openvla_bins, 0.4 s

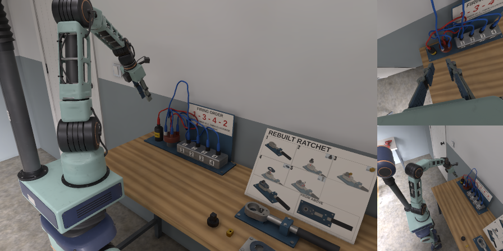R -214 -147 1349, 25 65 72, 73 36 -58, 38. Base. Camera 737, 1 -92 -40

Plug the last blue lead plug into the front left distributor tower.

127 127 127 127 128 129 71 128 128 128
